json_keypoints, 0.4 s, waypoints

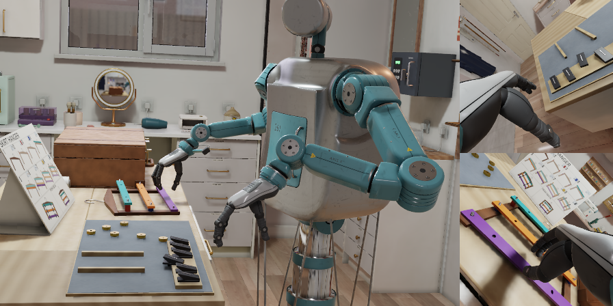R 274 -549 59, 7 1 -100, 100 -7 7, 33, tips 16 24 124, 22 72 126, 6 72 126. L 380 291 125, 0 0 -100, -100 0 0, 96, tips 15 12 123, 21 -106 124, 4 -106 125. Base. Camera 983 1526 530, -41 -90 -15, -91 41 5
{"right": {"points": [265.1, -550.1, 179.1, 247.2, -547.5, 57.6, 299.8, -551.2, 61.2], "thumb": [16.2, 24.1, 124.3], "index": [22.1, 72.4, 125.8], "middle": [5.8, 71.5, 125.5]}, "left": {"points": [380.0, 290.9, 245.3, 322.0, 291.0, 125.3, 438.0, 290.9, 125.2], "thumb": [15.2, 12.0, 123.1], "index": [21.2, -105.6, 124.2], "middle": [4.1, -106.2, 125.3]}, "base": [0.0, 0.0, 0.000]}

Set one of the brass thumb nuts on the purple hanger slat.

{"right": {"points": [287.1, -504.5, 219.2, 266.8, -501.5, 97.9, 320.9, -505.8, 100.9], "thumb": [15.3, 21.7, 124.8], "index": [23.6, 72.3, 125.8], "middle": [5.9, 72.1, 125.5]}, "left": {"points": [380.6, 290.6, 245.8, 322.6, 290.7, 125.8, 438.6, 290.6, 125.8]}, "base": [-0.1, 0.1, 0.000]}
